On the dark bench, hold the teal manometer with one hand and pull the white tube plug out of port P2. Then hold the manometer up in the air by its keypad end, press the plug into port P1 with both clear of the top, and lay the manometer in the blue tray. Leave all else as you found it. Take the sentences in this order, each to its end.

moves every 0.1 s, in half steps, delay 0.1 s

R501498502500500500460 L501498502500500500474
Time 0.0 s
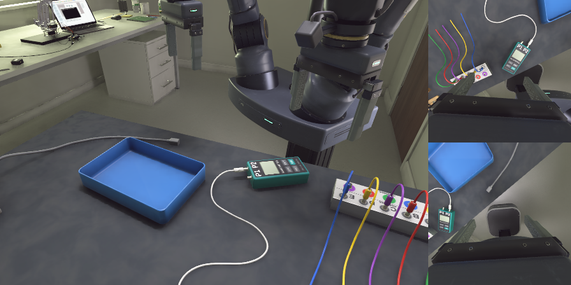C535 R486555412500600500445500584110e507484486 L550561353500600500446500584110e606480403

R507502494499502498460 L501502504498502501500
R513510481501506498460 L500506508499506502500
R526522461503510495500 L500514515498510507500
R540530438503516491460 L501524518497514509500
R550538424503520489460 L501530523495518512500
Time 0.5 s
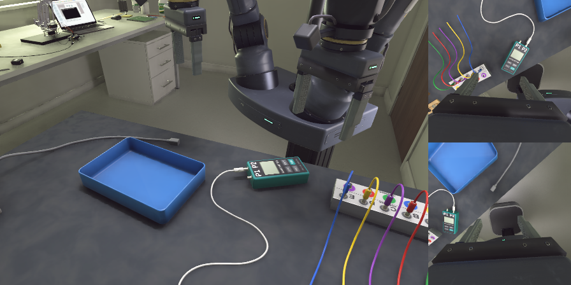C535 R490558406503600502450500586073e507486481 L550564355497600499450500587086e608480404

R554544417504522486462 L499532525496522514500
R556544414504522486500 L499532525494522514500
R556544410504522486500 L499534525494522514500
R555542412503522489500 L499532525495522512500
R555544412502522487500 L500532527495522512500
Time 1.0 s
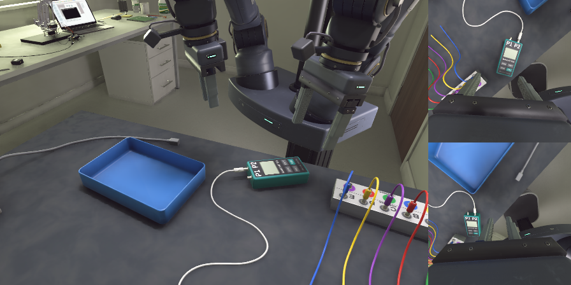C535 R505570380517599505470501595028e510502454 L550574361484599496470499595084e612480409

R550548418502522487500 L499536525495522512500
R544550430503518489500 L500540521495518512500
R533550450502512493500 L499542517497512509500
R519548471501508496500 L502542512499506504500
R507534489 L500534508
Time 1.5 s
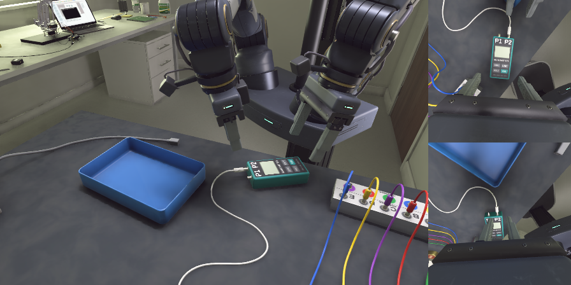C535 R515582364525597505483499599028e513520440 L549583365475597496483500599084e613480409

R501520498 L501520504
R501506502 L501506502498500501500
L501500502
hold
hold
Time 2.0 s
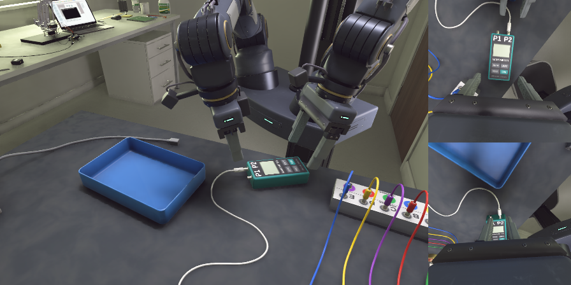C535 R516586363526597504484500599028e513523438 L549588366475597495484500599084e610480407

hold
hold
R501498504
R502496506 L501496504
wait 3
R501502504 L499506502
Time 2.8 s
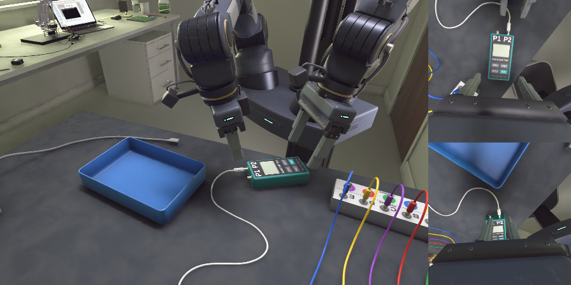C535 R516586364526597504484500599028e513522439 L549587366475597495484500599084e610480407

R501508504 L498518501
R501516502 L496532501
R501522502 L496542501
R503526503 L494544500500502500500
R503528503 L494538500500502500463
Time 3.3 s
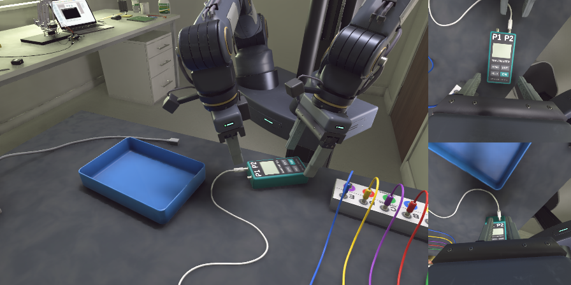C535 R516590364526597504484500599028e513523438 L548595366475597496484500599084e604480400

R505528503 L496526501500500500500
R505528503 L497514503
R505524503 L499504502
R503522503
R503516503
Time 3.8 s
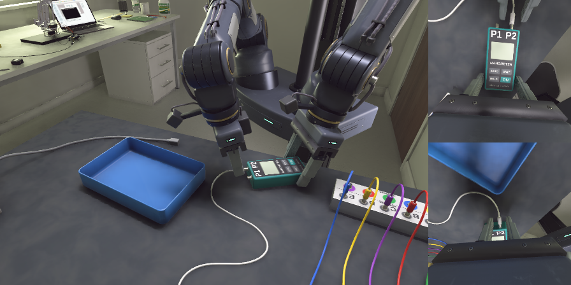C535 R517597364526597504484500599028e513525438 L547600365475597496484500599063e601481396

R503510503
hold
hold
R501498502498500501472
hold
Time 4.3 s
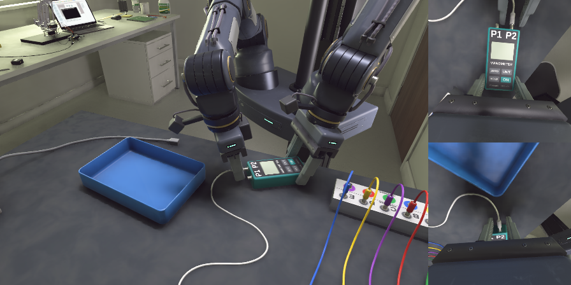C535 R517600364526597504484500599028e513525437 L547600365475597496484500599059e601481396

R501498502500500500500
hold
hold
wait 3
R497498503
R494498502
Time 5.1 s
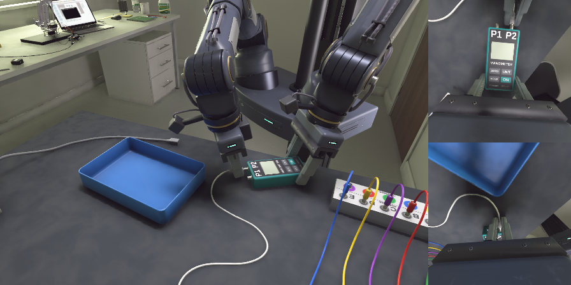C535 R517600364526597504484500599007e513525437 L547600365475597496485500599059e601481396

R485498500
R479498500
R471498500
R468494499 L506494505
R475482493496500501500 L504482501498500499500
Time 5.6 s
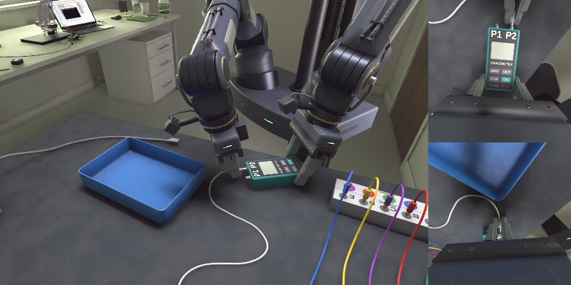C535 R515600363527596504484500599007e512527437 L547600365474597496485500599059e600481396

R488468489492500500500 L499468498494500500500
R497450484485500498500 L499450496485500498500
R504436478480502498500 L497438497479500498500
R508432477476502497500 L496434495474502497500
R509434474472502496500 L496436493474502497500
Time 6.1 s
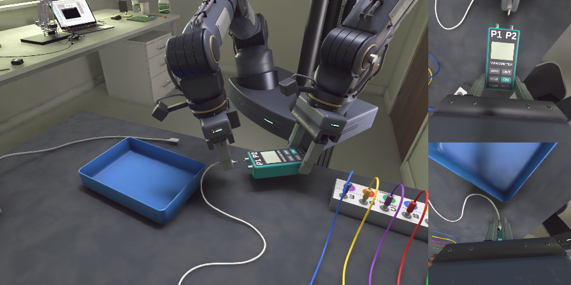C535 R511590359527596495485509598007e510524439 L547591364476596487484510598059e608480404

R511450480476500497500 L496452493479500498500
R511464486484500496500 L496466495483500499500
R509482495491500498500 L498484499
L499492502
hold
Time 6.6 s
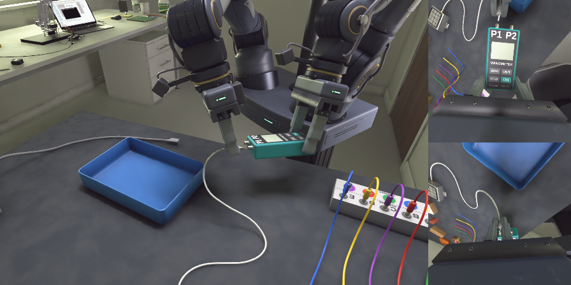C535 R514579354529593478486527595007e509515444 L546580362478593471486526595059e615480410

hold
R504498501
R506498500
R509498502
R509498503
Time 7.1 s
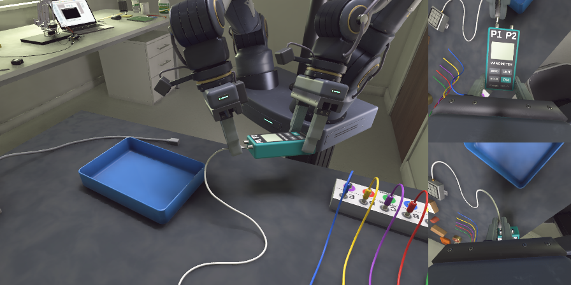C535 R515579354529593478486527595007e510515444 L546580362478593471486526595059e615480410

R514498506
R519498507
R525498505
R529498506
R531496507 L494496500498502501500
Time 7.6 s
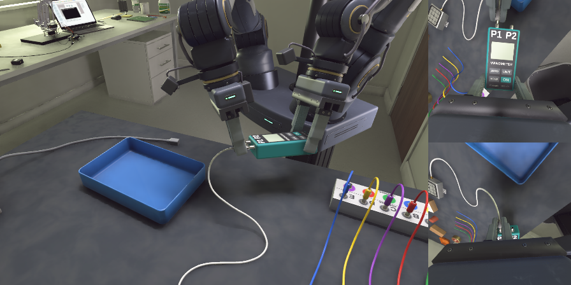C535 R517579355528593478486527595007e511513445 L547580363479593471485526595059e615480411

R531496507501498496500
hold
R520496504
R509496503
R498496501
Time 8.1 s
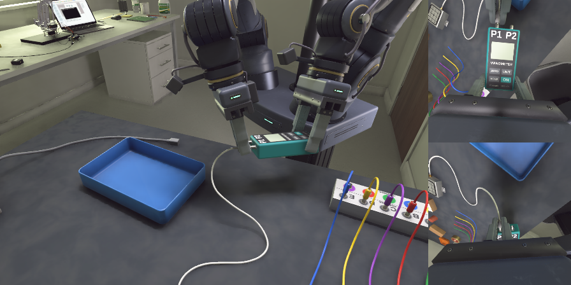C535 R519579355527594477486527595007e512512445 L548580363479593471486526595059e616480411

R492498500
R490498501
R492498500
R494498502
hold
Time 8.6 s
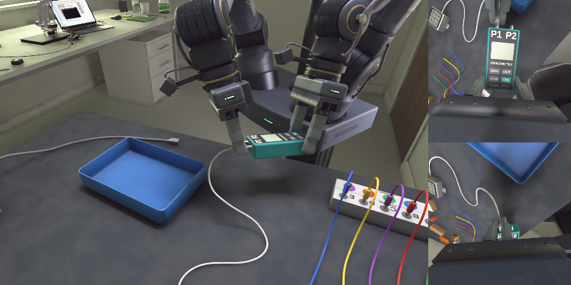C535 R517579354530593478486527595007e510514444 L546580362478593471486527595059e615480410

hold
R496498501500500500521
hold
hold
R497498503
hold
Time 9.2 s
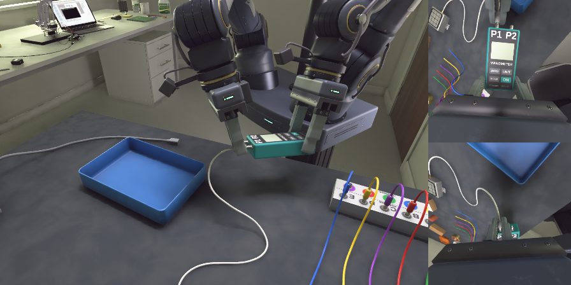C535 R517579354530593479486527595014e510515444 L546580362479593471486526595059e615480410

hold
R499494502
R497486505
R492472507
R483456507
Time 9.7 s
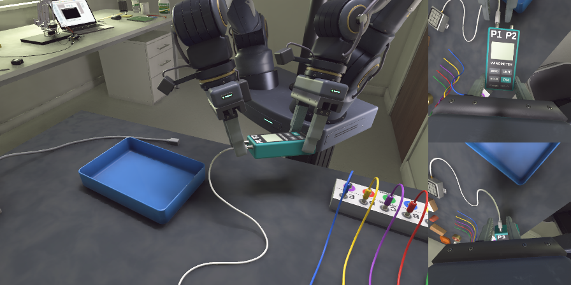C535 R516577355530593479486527595028e510514444 L546580362479593471486526595059e615480410

R472444511
R462440518
R457448538 L497498503501498502500
R456464563 L490498503501492502500
R457478586 L475498506501482502500
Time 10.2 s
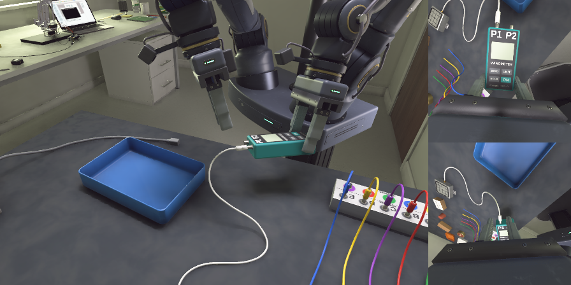C535 R508565358530593478486527595028e507511448 L546580362478593471486526595059e615480410

R460488602 L452500506502468501500
R460492608 L433500506505456503500
R460492610 L419502508507446502500
R462492610 L415502509506442505500
R462494610 L412502508506442507500
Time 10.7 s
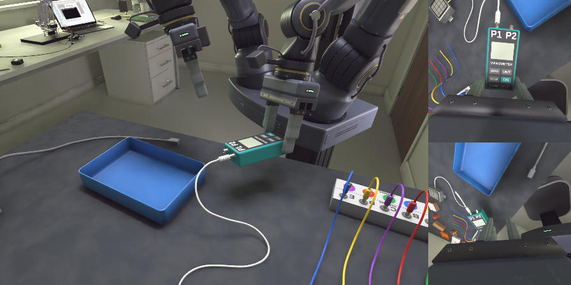C535 R497561384530593478486527595028e500494471 L533581363487594469456523587059e602480399

R462494608 L415502509506442507500
R460492610 L412502508504440507500
R462492608 L414502507502440508500
R460494610 L412502508502440508500
R464494603 L414502507502442508500
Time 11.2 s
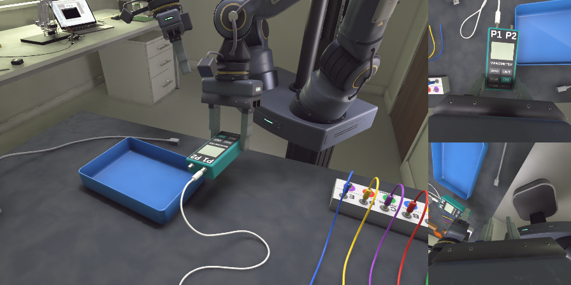C535 R486560412530593478486527595028e499485495 L509582365500595470416516552059e576485389

R467494591 L414502507501442510500
R475494570 L414502507501442510500
R486496544 L416502506500442508500
R494498523 L414502505498440509500
L414502505498442509500
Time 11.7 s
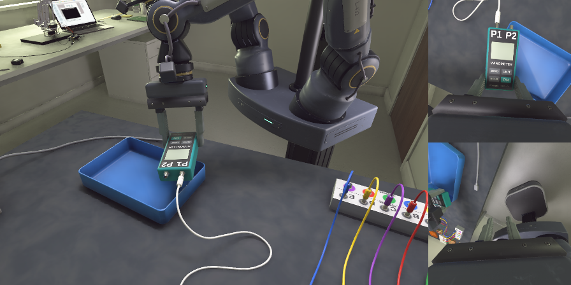C535 R479559432530593478486527595028e501482509 L486583366509596475400509501059e552494389

L416504506497444509500
L416504506496444507500
L422504505496448507500
L432506504496456507500
L449506503497464505500
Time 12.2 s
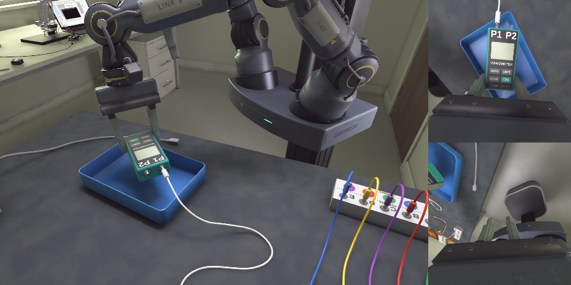C535 R478559433530593478486527595028e501482510 L464585368515597479413503451059e531510394

L470504503497478503500
L488500502499490502500
L498498501
hold
L502498499498500499500
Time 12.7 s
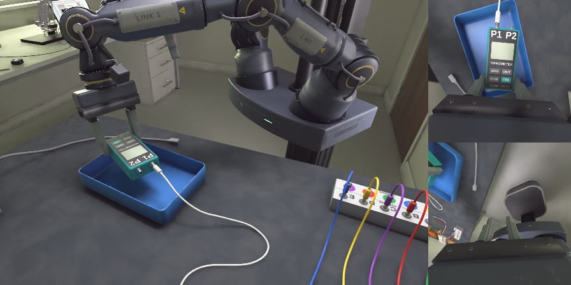C535 R478559433530593478486527595028e501482510 L456586368516597481424500435059e523519397

hold
hold
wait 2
R504498499 L504498499
hold
hold
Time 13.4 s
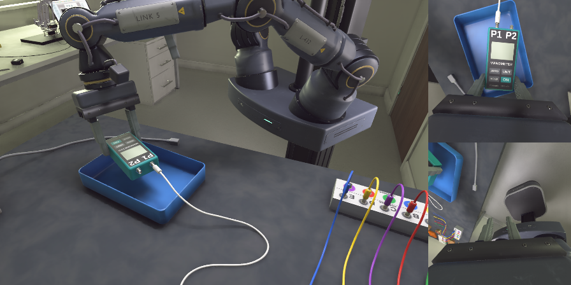C535 R479559433530593478486527595028e501482510 L456586368516597480424499435059e523520397

R502500499
hold
hold
L502510499
L500524500
L500540500502498499500
